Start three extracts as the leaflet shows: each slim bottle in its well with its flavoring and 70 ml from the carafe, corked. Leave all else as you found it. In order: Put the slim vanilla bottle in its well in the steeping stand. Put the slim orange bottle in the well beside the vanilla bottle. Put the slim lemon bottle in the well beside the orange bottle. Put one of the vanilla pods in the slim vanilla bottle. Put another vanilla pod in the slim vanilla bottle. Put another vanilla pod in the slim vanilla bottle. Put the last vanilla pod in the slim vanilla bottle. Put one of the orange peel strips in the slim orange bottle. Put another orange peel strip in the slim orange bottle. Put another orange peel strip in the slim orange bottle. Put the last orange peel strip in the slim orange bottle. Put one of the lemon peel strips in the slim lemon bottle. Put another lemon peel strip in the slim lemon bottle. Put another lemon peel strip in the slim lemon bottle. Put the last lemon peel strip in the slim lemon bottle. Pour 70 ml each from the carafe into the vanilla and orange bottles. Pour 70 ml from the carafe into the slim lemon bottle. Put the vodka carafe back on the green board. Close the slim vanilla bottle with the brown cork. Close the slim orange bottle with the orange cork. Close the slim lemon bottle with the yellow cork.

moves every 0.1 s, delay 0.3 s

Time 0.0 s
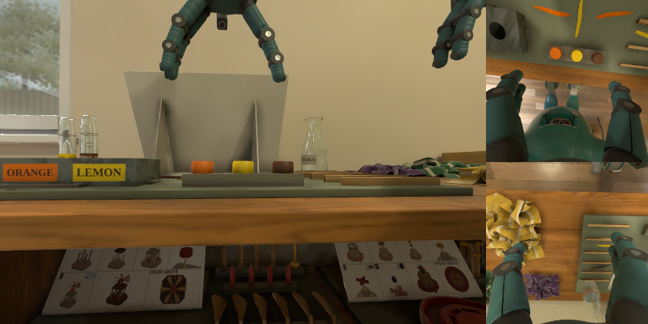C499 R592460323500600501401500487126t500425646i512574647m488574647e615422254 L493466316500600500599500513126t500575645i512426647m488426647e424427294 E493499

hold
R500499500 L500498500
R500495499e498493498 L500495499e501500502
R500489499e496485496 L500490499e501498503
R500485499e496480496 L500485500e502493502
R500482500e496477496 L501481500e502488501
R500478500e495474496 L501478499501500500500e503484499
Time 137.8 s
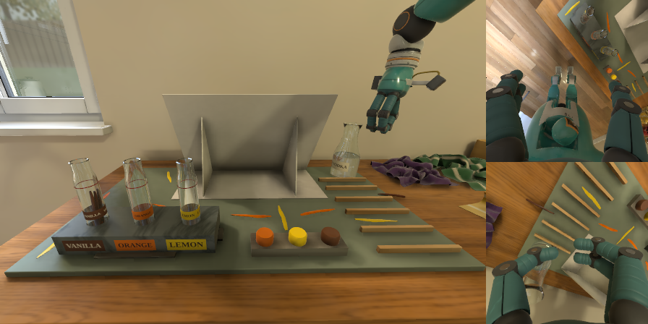C521 R585529367489599494422488439019t500480629i512516630m488516630e602438305 L443468285500600500570500572126t500575645i512426647m488426647e419436219 E454521

Rm500501500
B502501497
B506506487
B513512472
B521517458
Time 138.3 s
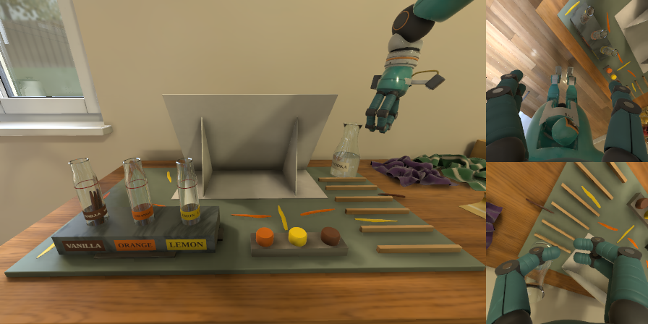C521 R585529367489599494422488439017t500482630i512517631m488517631e602438305 L443468285500600500570500572126t500575645i512426647m488426647e419436219 E454521

R497499500500500500500 B527522447
B532525438
B535528431
B536528428
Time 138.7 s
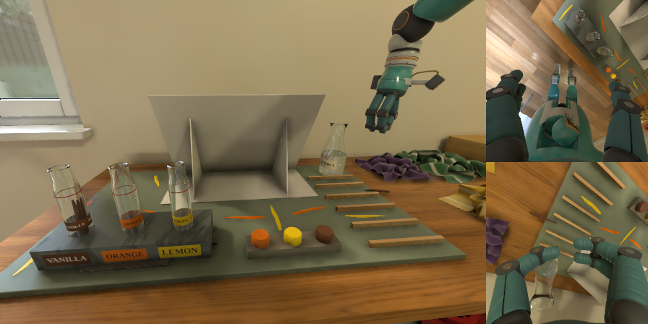C521 R584527368489599494420488442018t500482630i512517631m488517630e599436306 L439466292500600500572500569126t500575645i512426647m488426647e412433227 E454521

B536528428
B535527431
B532525437
B527522445
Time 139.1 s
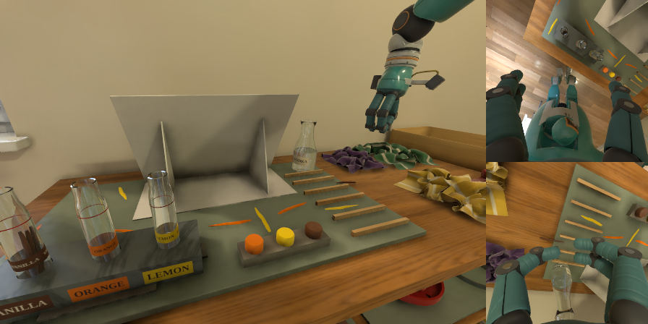C521 R589524367489599494420488442018t500482630i512517631m488517630e604433304 L444463290500600500572500569126t500575645i512426647m488426647e418431225 E454521

B521517457
B514512470
B507506486
hold
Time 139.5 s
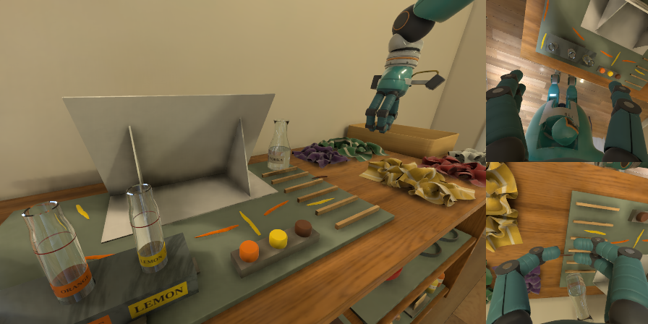C522 R585525374489599494420488441018t500482630i512517631m488517630e601434311 L441465295500600500571500570126t500575645i512426647m488426647e416432229 E454521

hold
hold
hold
hold
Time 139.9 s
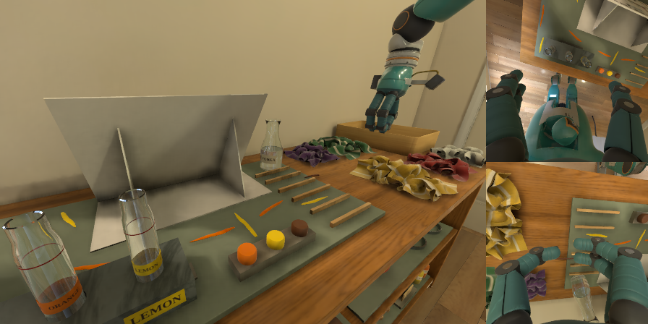C521 R587527371489599494422488438018t500482630i512517631m488517630e605436309 L446466288500600500569500572126t500575645i512426647m488426647e422433222 E454521

R499502502500502500500
R499505504500505500500
R497510506499508501500
R495514509498512501500
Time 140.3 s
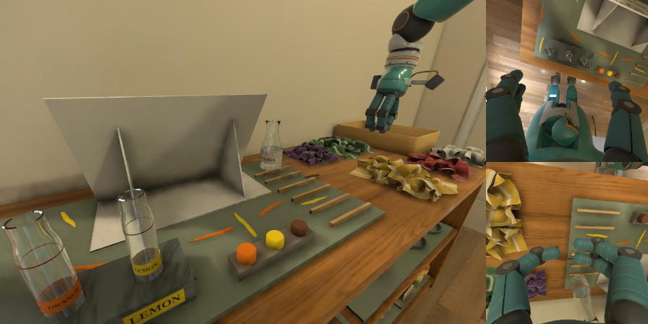C522 R582526376489599494422488439018t500482630i512517631m488517630e600435314 L441465292500600500569500573126t500575645i512426647m488426647e418432226 E454521

R493516512498515502500
R492516513498517502500
R490516513498518502500
R489515512497518502500
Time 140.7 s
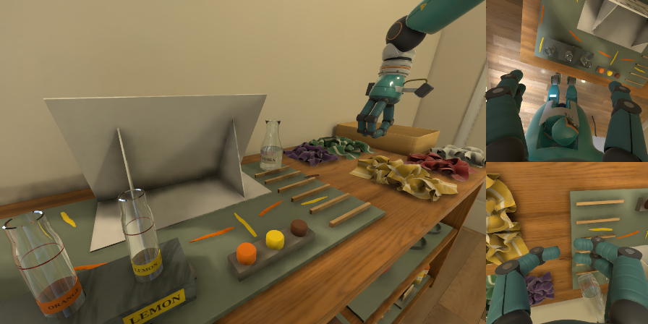C522 R580531380486599494413485453018t500482630i512517631m488517630e602442317 L441465292500600500569500573126t500575645i512426647m488426647e418432226 E454521

R488514512497518503500
R488514512497518503500
R488514512497518502500
R487513512497518502500
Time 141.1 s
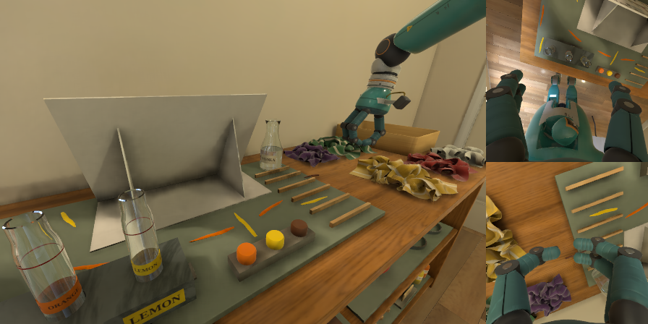C522 R575538385481598494404480479018t500482630i512517631m488517630e603453321 L441465292500600500569500573126t500575645i512426647m488426647e418432226 E454521

R487512512497518502500
R487513511496518502500
R487513511496518501500
R488512511496518501500
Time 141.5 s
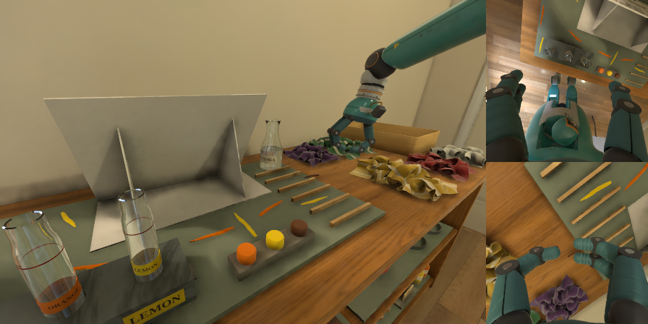C522 R569544390475597495403476507018t500482630i512517631m488517630e602463325 L441465292500600500569500573126t500575645i512426647m488426647e418432226 E454521

R488511510497518501500
R488511510497518500500
R489510510496517499500
R489510510496518499500
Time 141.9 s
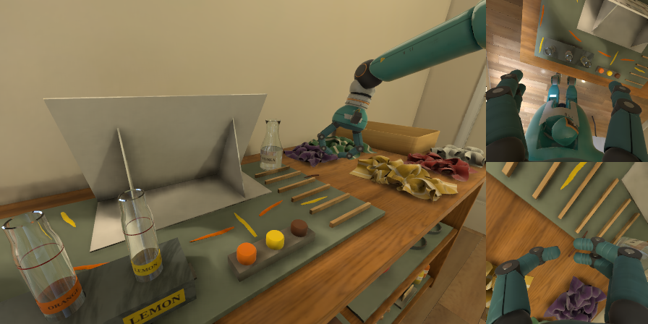C522 R564549395472596496410475535018t500482630i512517631m488517630e598471328 L441465292500600500569500573126t500575645i512426647m488426647e418432226 E454521

R489510510496518499500
R489510510496517499500
R490510508496516499500
R492509507497514499500
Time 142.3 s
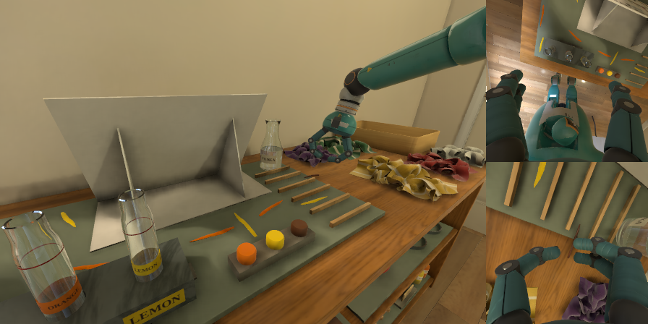C522 R559554399472596498422479559018t500482630i512517631m488517630e593477331 L441465292500600500569500573126t500575645i512426647m488426647e418432226 E454521

R494507505498510499500
R496505503499506500500
hold
hold
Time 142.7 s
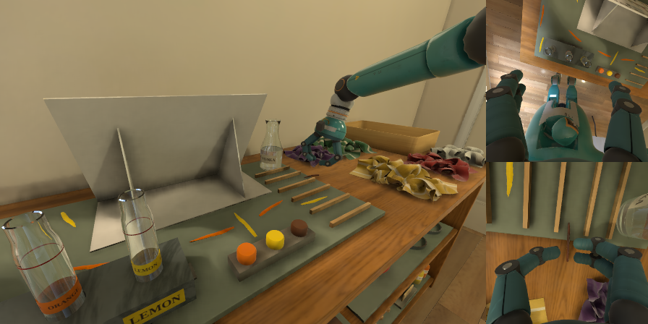C522 R556557402473596498436483575018t500482630i512517631m488517630e588481333 L441465292500600500569500573126t500575645i512426647m488426647e418432226 E454521

hold
R500504500
R499509501500501500500
R498516501500502499500
R497520501500502499500
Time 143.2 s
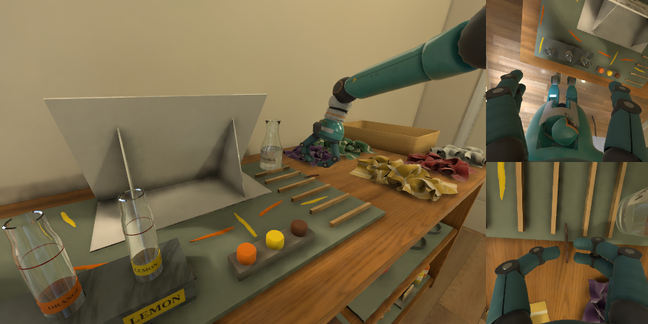C522 R555558403473596499437483576018t500482630i512517631m488517630e587482333 L441465292500600500569500573126t500575645i512426647m488426647e418432226 E454521

R497521501501502500500
R497518501
R497512501
R497506501500500500500
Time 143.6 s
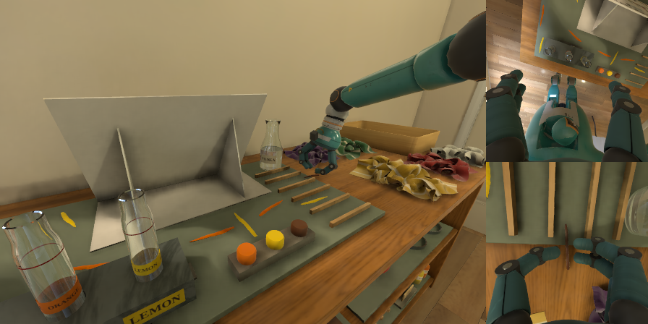C522 R554566403473596500439483578018t500482630i512517631m488517630e585487334 L441465292500600500569500573126t500575645i512426647m488426647e418432226 E454521

R499504500
hold
Rt500499501
hold
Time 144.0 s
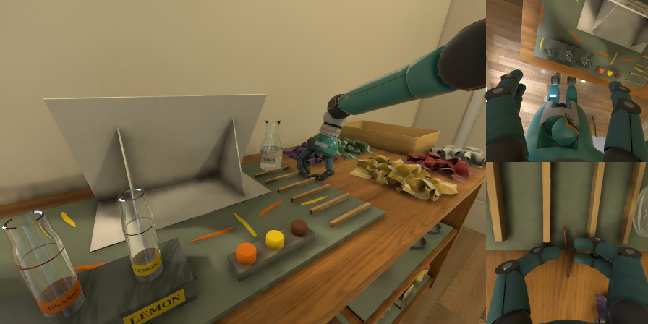C522 R553569403473596500440483578017t500483629i512517631m488517630e583489334 L441464292500600500569500573126t500575645i512426647m488426647e418432226 E454521

Rt500498502
R499503500
R499504500t500502502i500496500m500496500
Rt500504502i500495500m500495500
Rt500503501i500495499m500495500
Rt500502501i500495500m500495500
Rt500502501i500495500m500495500
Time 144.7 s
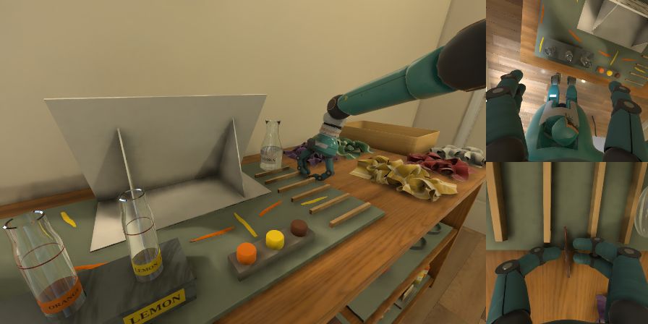C522 R553570403473596500440483578012t500485628i512514631m488514631e583489334 L441465292500600500569500573126t500575645i512426647m488426647e418432226 E454521

Ri500495500m500495500
Rt500502502i500495500m500495500
Rt500503502i500495500m500496500
Rt500498501i500500499m500500499
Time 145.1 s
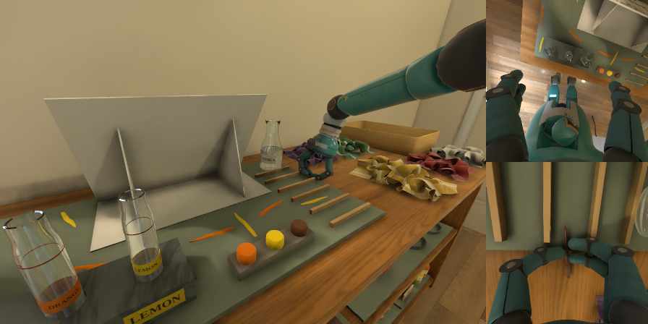C522 R553570404473596500440483578003t500488628i512509631m488508631e583489334 L441465292500600500569500573126t500575645i512426647m488426647e418432226 E454521

Rt500500499i500499498m500498498
R499503500t500501499i500498498
R500499499
R501495499
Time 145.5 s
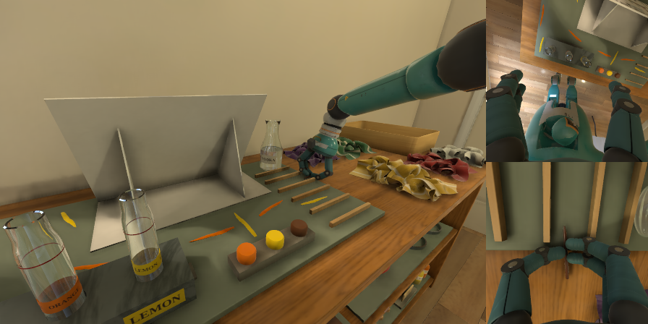C522 R553570404473596501440483578001t500489628i512507630m488507630e583489334 L441465292500600500569500573126t500575645i512426647m488426647e418432226 E454521

R503490500t500502500
R504488500t500503499m500497499
R502492500i500498500
hold
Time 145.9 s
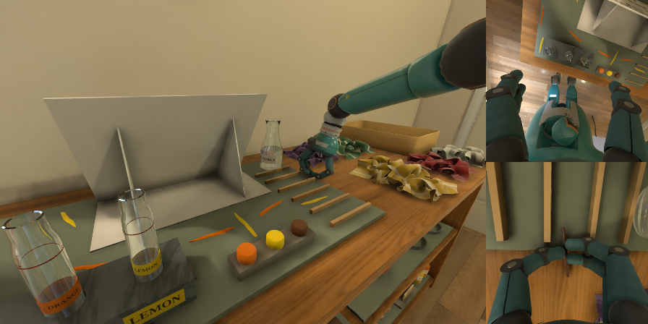C522 R554568403473596500440483578000t500489628i512506630m488506630e584488334 L441464292500600500569500573126t500575645i512426647m488426647e418432226 E454521

Rt500503498
Rt500504498m500497499
R500499499
R498496497499500500500
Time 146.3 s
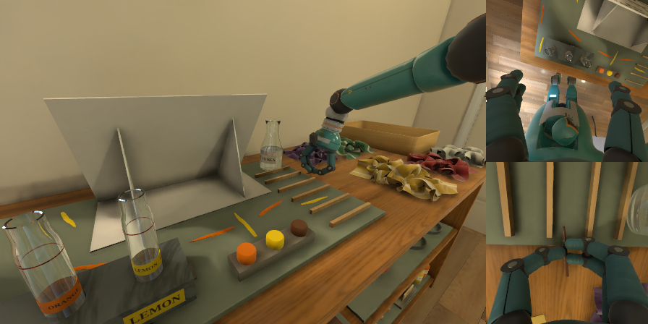C522 R554566403473596500440483578000t500489629i512506631m488506630e585486334 L441465292500600500569500573126t500575645i512426647m488426647e418432226 E454521

R494492494498500501500
R487485488497500503500
R481479481496500504500
R474475475495499505500
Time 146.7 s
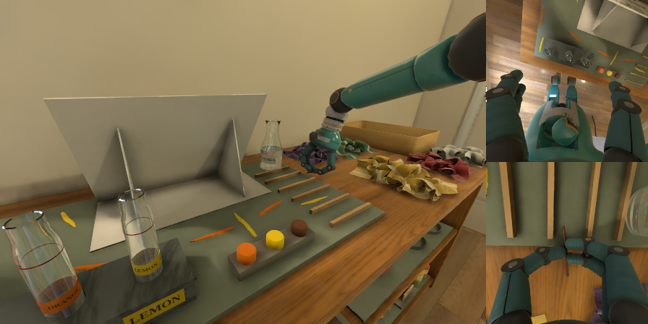C522 R552563401472596499440484578000t500490629i512506631m488506631e586485334 L441465292500600500569500573126t500575645i512426647m488426647e418432226 E454521

R470474471494499506500
R468474470494499506500
R468474469493499506500
R469476470493499506500
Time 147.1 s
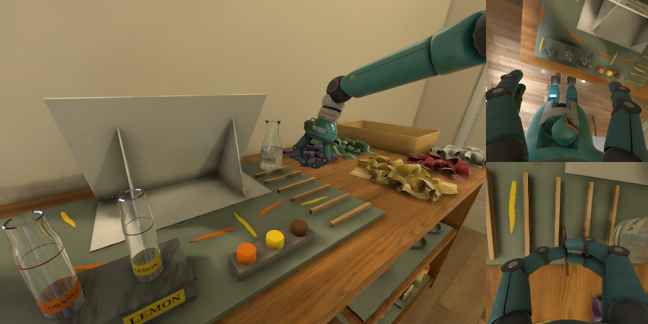C522 R542554392466594493441484579000t500490629i512506631m488506631e592477331 L441464292500600500569500573126t500575645i512426647m488426647e418432226 E454521

R469478471494498506500e499479500
R470480473494498505500e494471501
R473480475494499505500e494471500
R475483474494499505500e492474501
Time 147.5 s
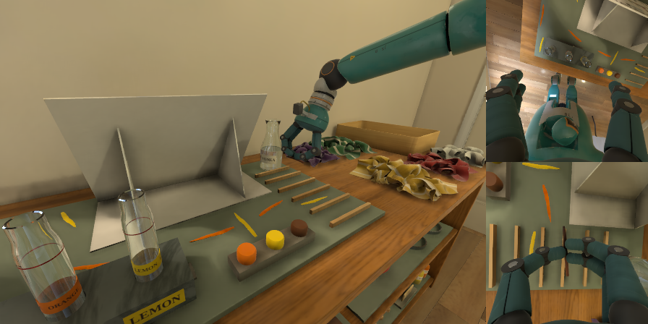C522 R528543378458589483440487579000t500490629i512506631m488506631e594469330 L441465292500600500569500573126t500575645i512426647m488426647e418432226 E454521

R474483474494499505500e491476501
R475482475495498505500e493480500
R474483472494498504500e491482501
R472482470493498505500e489482502
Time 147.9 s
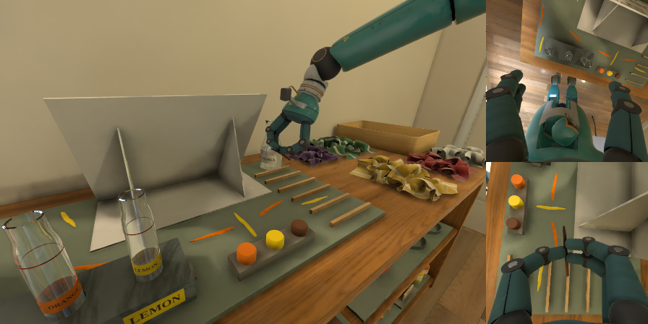C522 R516535367452584476441489580000t500490629i512506631m488506631e591457331 L441464292500600500569500573126t500575645i512426647m488426647e418432226 E454521

R469480469493498506500e490483501
R469482467493497505500e489486502
R468481466492497505500e487488503
R467481464492497506500e486492504
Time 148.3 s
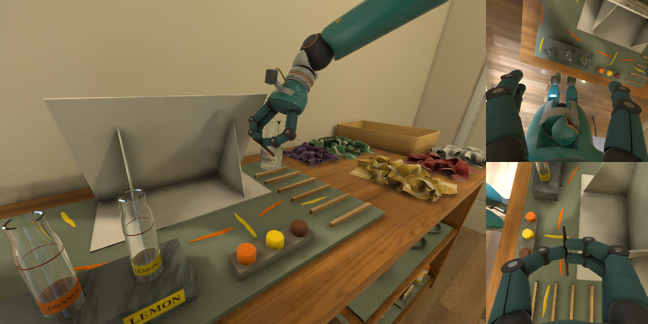C522 R503527354446577467439492579000t500490629i512506631m488506631e587449331 L441465292500600500569500573126t500575645i512426647m488426647e418432226 E454521

R467482464492497506500t500504497m500497499e487494504
R468483464492496506500e485497505
R467485464491496507500e484499506
R466485464491496507500
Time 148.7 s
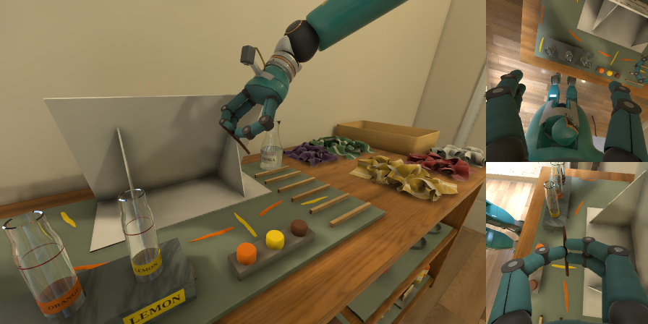C522 R489519338442568456436496577000t500490629i512506631m488506631e581445332 L441464292500600500569500572126t500575645i512426647m488426647e418432226 E454521

R466488464491496507500
R466488464492496507500
R465490464492496507500
R464493464491497507500e469507508
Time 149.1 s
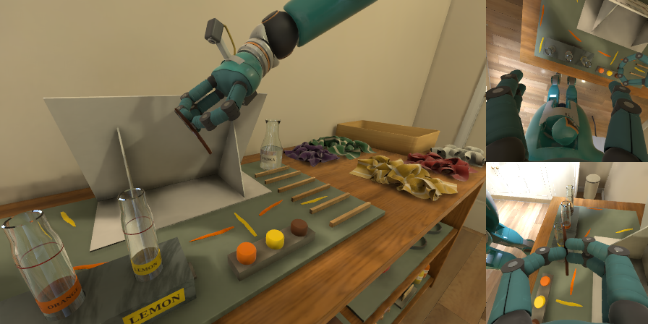C522 R474512322439556444432499573000t500491627i512506631m488506632e573445335 L441464292500600500569500573126t500575645i512426647m488426647e418432226 E454521

R462495465491497507500t500501500i500496497e465507507
R461496466492497507500t500500502i500496498
R460499467493497507500m500497498
R461502468494497506500t500501501i500498499m500497499
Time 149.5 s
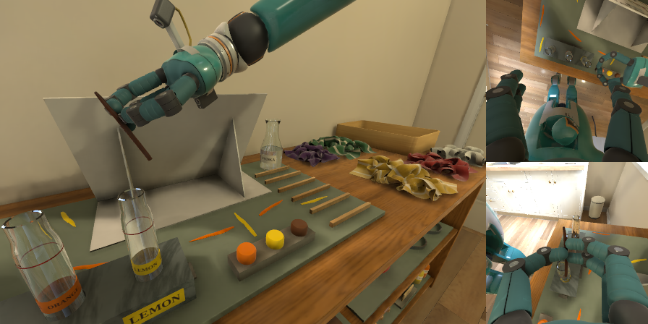C522 R458508306437542434428501569000t500493626i512505631m488505631e559448338 L441464292500600500569500573126t500575645i512426647m488426647e418432226 E454521

R462503470494498505500i500498499
R477502483497499503500m500498499
R493501495499500502500t500502500
hold
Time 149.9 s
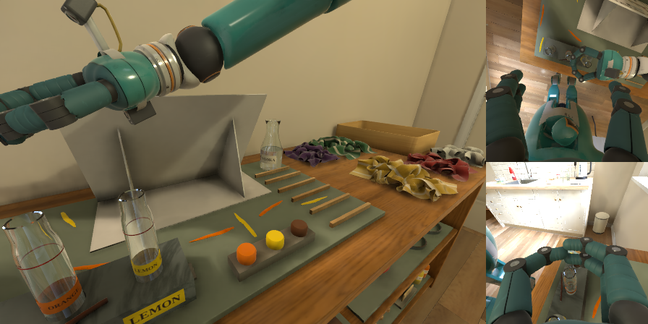C522 R439509290438530427424501565000t500493628i512503630m488502630e543456340 L441465292500600500569500573126t500575645i512426647m488426647e418432226 E454521

Rt500501500m500499499
Rt500499501i500499500m500500499
hold
B500501501
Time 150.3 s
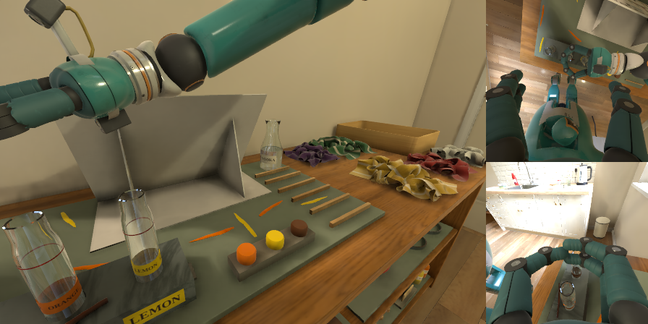C522 R439509290437529428424500566000t500494628i512503630m488503630e541458340 L441465292500600500569500573126t500575645i512426647m488426647e418432226 E454521

Ri500500499m500499500 B499505506
B498512514
B498519523
Ri500499500 B497525530
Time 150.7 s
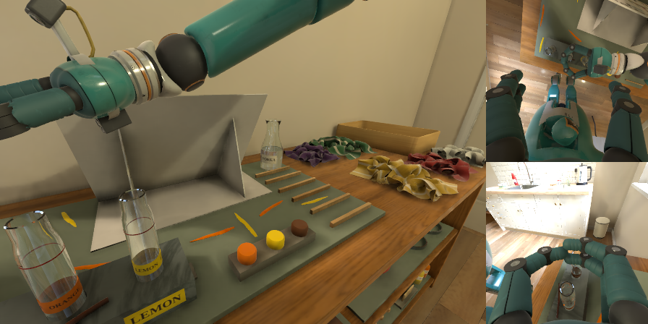C522 R438509290438529427424500565000t500493628i512503630m488503630e540458340 L441465292500600500568500573126t500575645i512426647m488426647e418432225 E454521

B496529535
B495532538
B495533539
B495533539
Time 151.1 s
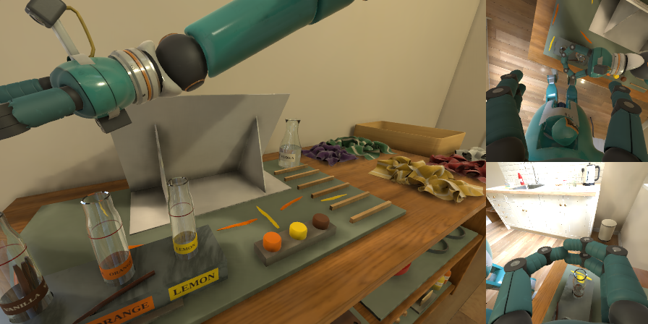C522 R437511281439529426423500563000t500493628i512503630m488503630e538460333 L440467283500600500567500574126t500575645i512426647m488426647e418434216 E454521

B496531538
B496527534
B497523527
B498517520
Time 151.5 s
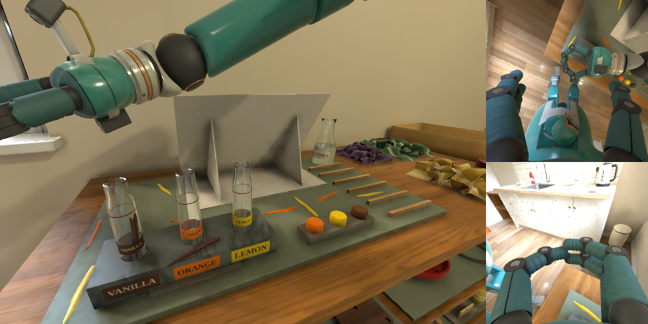C521 R439511283440529426423500563000t500493628i512503630m488503630e540460336 L442467285500600500567500575126t500575645i512426647m488426647e420434218 E454521

B499510512
hold
hold
hold
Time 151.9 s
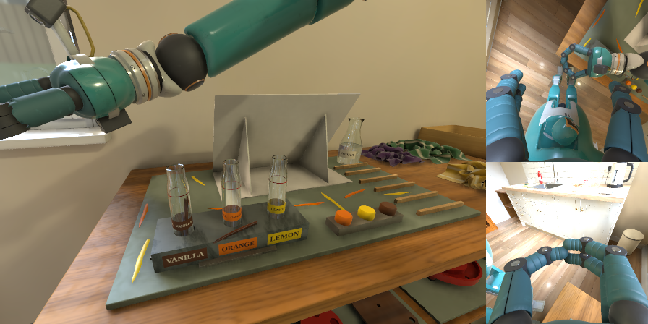C522 R442510285438529427424500565000t500493628i512503630m488503630e545459335 L445465286500600500568500573126t500575645i512426647m488426647e422433221 E454521

hold
hold
hold
hold
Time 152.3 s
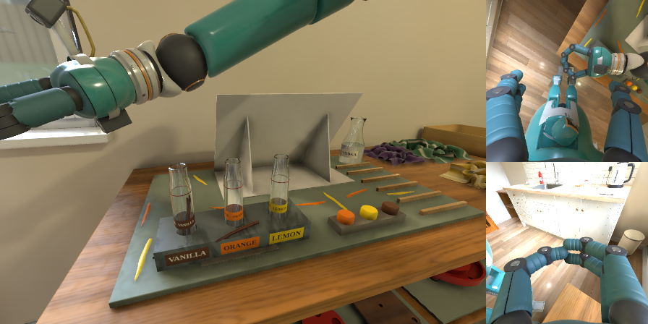C522 R444510286437529428425500566000t500493628i512503630m488503630e546459335 L446465288500600500569500572126t500575645i512426647m488426647e423433222 E454521

hold
R502500500502500501500i500500499m500500499
R503499501504499502500t500497500i500504500m500504500
R506498502507497504500t500492501i500510500m500510500
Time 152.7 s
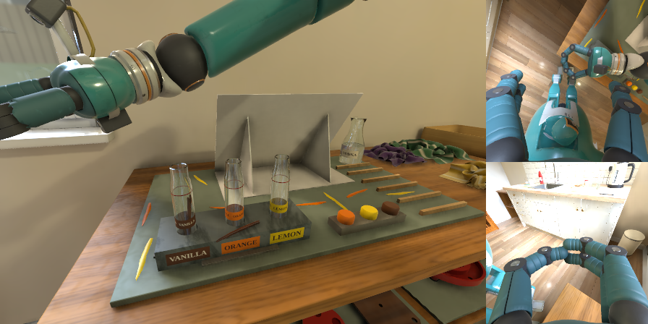C522 R444510286437529428425500566000t500493628i512503630m488503630e546459336 L446465288500600500569500572126t500575645i512426647m488426647e423433222 E454521

R510498502511496505500t500490501i500513501m500513501
R513498503514495506500
R513498504515494507500i500506500
R513499503516494507500
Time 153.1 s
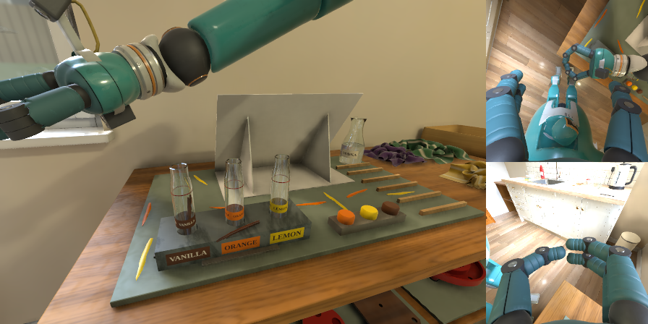C522 R446509287438533429423489563008t500486629i512511630m488511630e549456335 L446465288500600500569500572126t500575645i512426647m488426647e423433222 E454521

R513499504516493507500
R513499504515492507500
R512500503515491507500
R511500503515491507500
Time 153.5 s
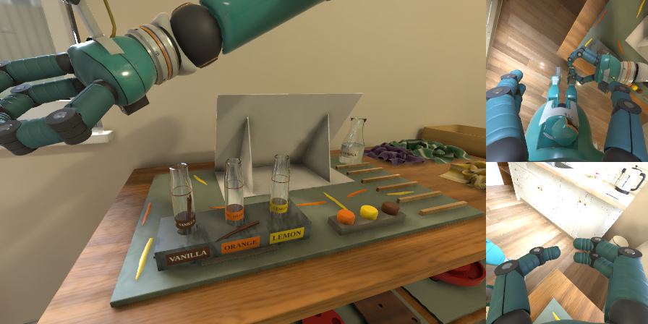C522 R452509289440543432420467550017t500482629i512517630m488517631e554450334 L446465288500600500569500572126t500575645i512426647m488426647e423433222 E454521

R511501504515490506500
R510501504514490506500
R510501504514490506500
R510502503514489506500
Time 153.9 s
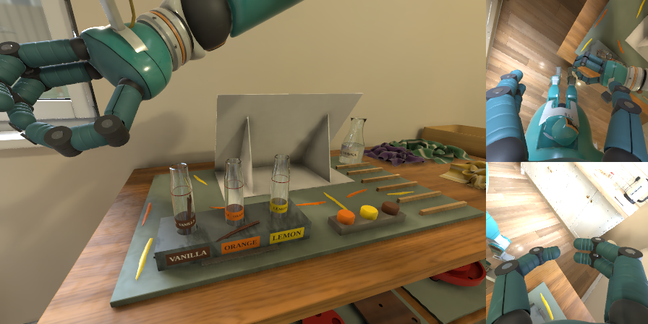C522 R458509290445552435418450529018t500482629i512517630m488517631e557446333 L446465288500600500569500572126t500575645i512426647m488426647e423433222 E454521

R509502503514489506500
R509503503514489506500
R509503503514489506500
R509504503514489506500
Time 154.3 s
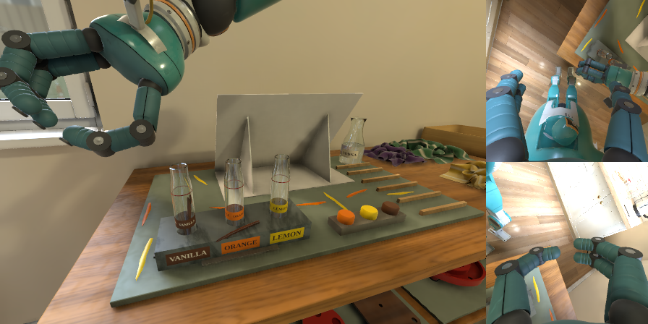C522 R462510292450561439421439504018t500482629i512517630m488517631e559443332 L446465288500600500569500572126t500575645i512426647m488426647e423433222 E454521

R509504503513488505500
R508504503513488505500
R508504504513488505500
R508504504513488505500
